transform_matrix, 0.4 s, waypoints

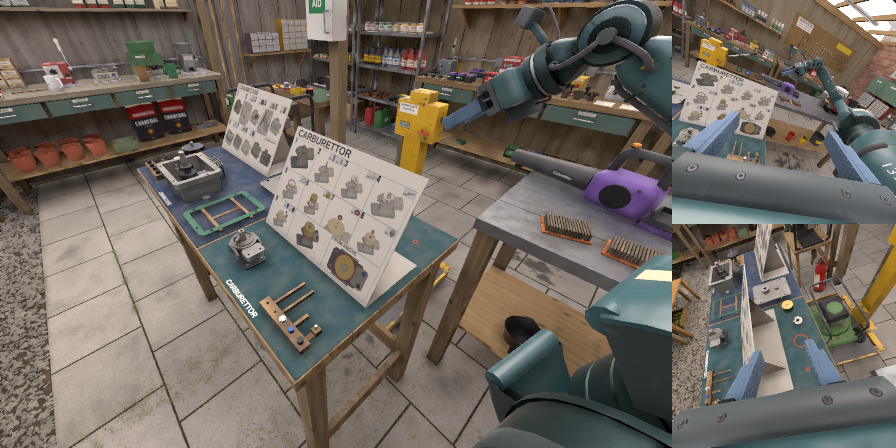R 441 -490 362, 76 11 -64, 14 -99 -1, 54. L 414 145 436, 2 -99 -16, -97 -5 22, 110. Base. Camera 105 -42 512, 69 -39 -61, -49 -87 0
right matrix: 0.631 0.141 0.763 0.441 0.085 -0.990 0.112 -0.490 0.771 -0.006 -0.637 0.362; gripper: 0.054
left matrix: 0.222 -0.975 0.021 0.414 -0.147 -0.054 -0.988 0.145 0.964 0.216 -0.155 0.436; gripper: 0.110
base: 0.000 0.000 0.000

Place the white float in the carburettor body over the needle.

right matrix: 0.631 0.141 0.763 0.442 0.085 -0.990 0.112 -0.490 0.771 -0.006 -0.636 0.361
left matrix: 0.222 -0.975 0.020 0.414 -0.148 -0.054 -0.988 0.144 0.964 0.216 -0.156 0.436
base: -0.012 -0.069 0.158
